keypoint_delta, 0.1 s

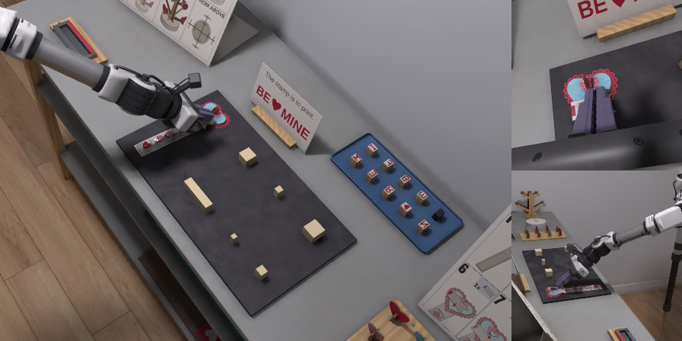R -22 1001 836, 61 69 40, 55 -1 -83, 3. Base. Camera 1040, 7 82 57, 100 -9 0

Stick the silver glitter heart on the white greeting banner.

R494472496479500533523500466 B500500500
